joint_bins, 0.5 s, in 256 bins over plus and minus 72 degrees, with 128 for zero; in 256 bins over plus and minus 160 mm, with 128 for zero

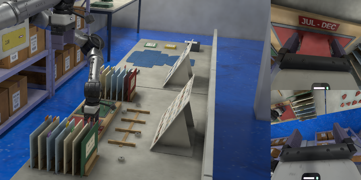R joints 106 59 -82 118 108 -105 62, 420 -280 540, 0 0 -100, 0 -100 0, 94. L joints 56 34 -102 101 54 -67 -102, 402 139 52, 1 -1 -100, 2 -100 1, 94. Torso joints 496. Base. Camera 922 -1574 862, -17 93 -33, 98 20 6

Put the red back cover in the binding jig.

128 128 128 128 128 128 128 255 128 128 128 128 128 128 128 206 128 128 128 128
